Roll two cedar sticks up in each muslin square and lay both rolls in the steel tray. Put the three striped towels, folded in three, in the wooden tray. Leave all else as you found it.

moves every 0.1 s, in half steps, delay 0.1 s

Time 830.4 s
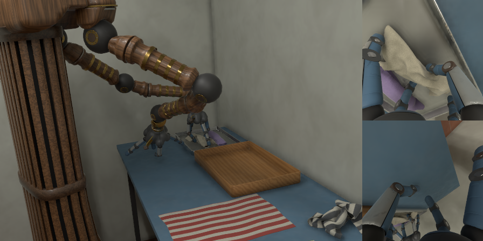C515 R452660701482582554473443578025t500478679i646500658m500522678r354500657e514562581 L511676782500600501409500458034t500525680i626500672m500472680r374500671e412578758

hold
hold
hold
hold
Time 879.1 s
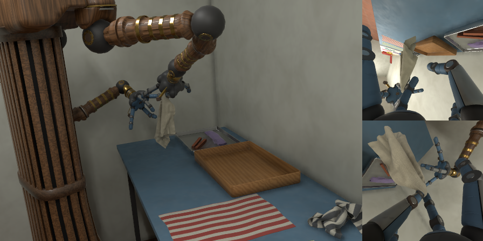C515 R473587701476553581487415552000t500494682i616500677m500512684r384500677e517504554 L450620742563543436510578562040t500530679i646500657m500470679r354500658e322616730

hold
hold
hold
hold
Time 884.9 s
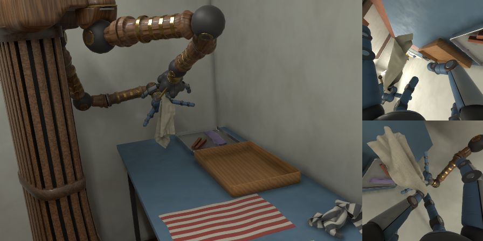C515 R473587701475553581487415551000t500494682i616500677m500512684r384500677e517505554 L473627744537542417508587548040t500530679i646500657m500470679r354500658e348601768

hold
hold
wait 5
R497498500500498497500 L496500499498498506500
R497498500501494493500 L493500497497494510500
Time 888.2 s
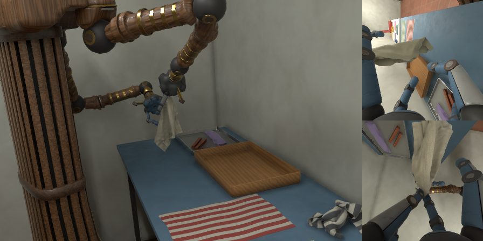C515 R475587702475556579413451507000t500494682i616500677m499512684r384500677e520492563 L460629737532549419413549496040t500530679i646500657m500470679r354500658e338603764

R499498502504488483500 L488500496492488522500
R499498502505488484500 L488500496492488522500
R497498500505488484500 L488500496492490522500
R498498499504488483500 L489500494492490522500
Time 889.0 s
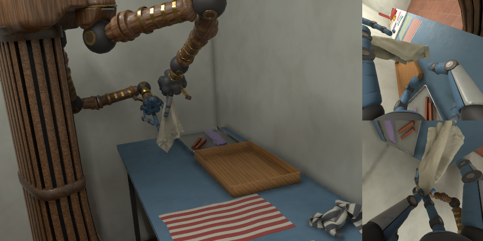C515 R475587702476557578404477487000t500494682i616500677m499512684r384500677e520488566 L456630735529550419404515475040t500530679i646500657m500470679r354500658e335604763

R500498500504492488500 L491500495493492518500
R498498499502494491500 L494500495496494512500
hold
R497498500
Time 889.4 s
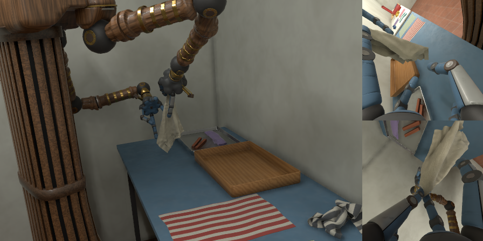C515 R475587702476558578403484482000t500494682i616500677m499512684r384500677e520487566 L455630734528550418405505470040t500530679i646500657m500470679r354500658e334603764

R497498500501500498500
hold
hold
hold
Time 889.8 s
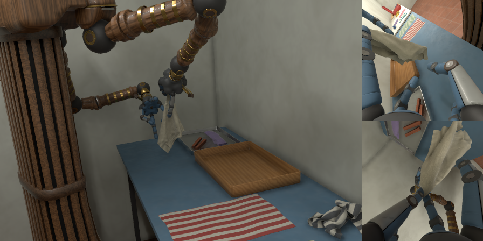C515 R475587702476557578403485482000t500494682i616500677m499512684r384500677e520487566 L455630734528550418405505470040t500530679i646500657m500470679r354500658e335603764

hold
hold
hold
hold
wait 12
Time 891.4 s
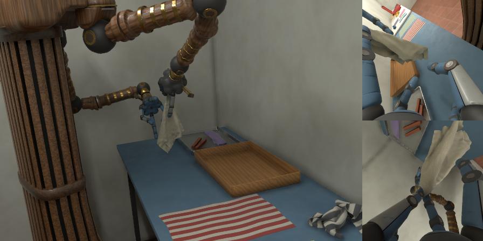C515 R475587702476557578403485482000t500494682i616500677m499512684r384500677e520487566 L455630735528550418405505470040t500530679i646500657m500470679r354500658e335603764

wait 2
L506500499497500503500t500498500m500501500
L516500500494502508500t500494498i498500502m500508497r501500501
L528500500490504510500t500497500i500500501m500503500r500500499
L540500498487504510500t500496498i499500501m500506497r501500500
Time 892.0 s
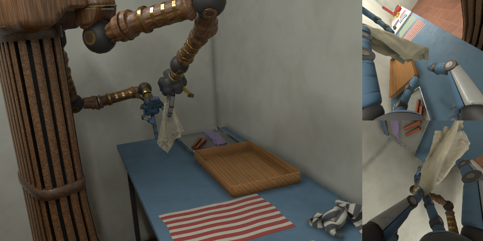C515 R475587702476557578403485482000t500494682i616500677m499512684r384500677e520487566 L457630734525548416404500471032t500526678i646500658m500474678r354500658e341601767

L541500497484502510500t500491496i496500503m500512494r503500503
L541500497483502512500t500500501i501500499m500499501r497500497
L539500496484502513500i505500496
L539500493486502512500i505500496r496500496
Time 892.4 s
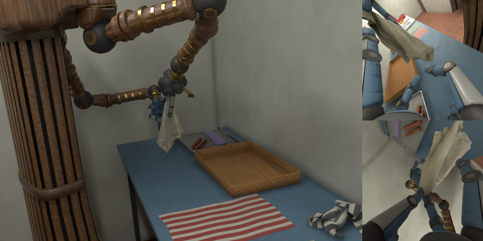C515 R475587702476557578403485482000t500494682i616500677m499512684r384500677e520487566 L468630734517538409404486476027t500524678i643500660m500477678r356500660e355598771

L537500492486502512500i503500497
L538500487486504512500t500501500
L536502480490504510500
L533504478494502511500i503500497e554480503
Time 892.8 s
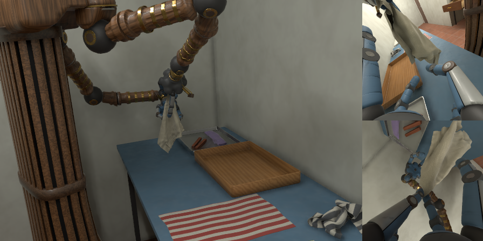C515 R475587702476557578403485482000t500494682i616500677m499512684r384500677e520487566 L477630731511530405405474481032t500526679i643500660m500474679r354500658e369594772

L528504474494502511500e550482502
L527502470494502511500i504500496
L527502470494502511500
L525504472494502511500
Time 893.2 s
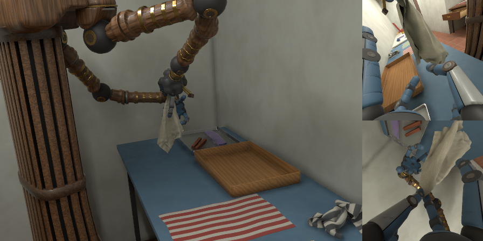C515 R475587702476557578403485482000t500494682i616500677m499512684r384500677e520487566 L483631725506526404407466485032t500526679i643500660m500474679r354500657e380591771

L520502475495502506500
L514500483496502505500
hold
hold
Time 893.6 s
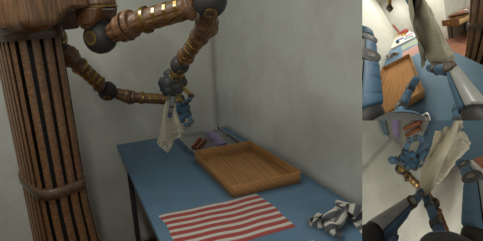C515 R476587702476557578403485482000t500494682i616500677m499512684r384500677e520487566 L488632720503523403409460488032t500526679i643500660m500474679r354500657e386589769

L496498499
hold
hold
hold
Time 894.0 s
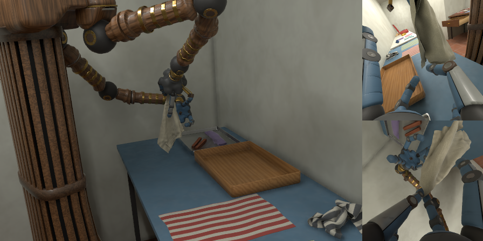C515 R475587702476557578403485482000t500494682i616500677m499512684r384500677e520487566 L488632720503523403409460488032t500526679i643500660m500474679r354500657e386589769

R497500500 L497500497499502494500
L496500492500504490500
L497500488501504483500
L497502485500506477500
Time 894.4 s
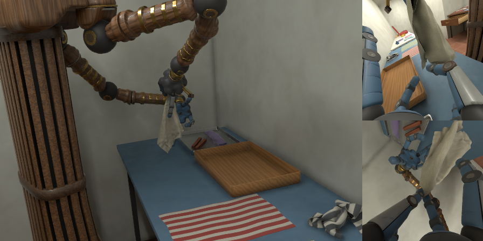C515 R475587702476557578403485482000t500494682i616500677m499512684r384500677e520488566 L488632719503523403406468490032t500526679i643500660m500474679r354500657e386590768

L495502483500508477500
L497502485500508477500
L497502485500508477500
L497502482500506477500e511498496
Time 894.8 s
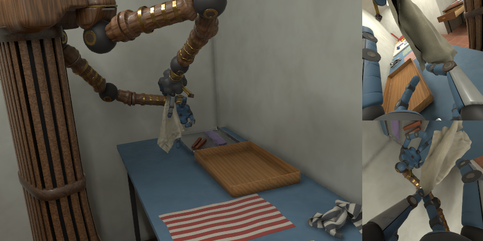C515 R475587702476557578403485482000t500494682i616500677m499512684r384500677e520488566 L488633715501523403401485496032t500526679i643500660m500474679r354500657e387591766

L498502480501506480500
L496502479501504486500
L496504476501502493500
L496504473
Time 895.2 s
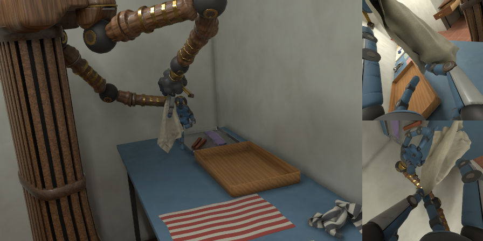C515 R475587702476557578403485482000t500494682i616500677m499512684r384500677e520488566 L488634710500523403400496499032t500526679i643500660m500474679r354500657e387592765

L498504478
L497502485
L496500492
hold
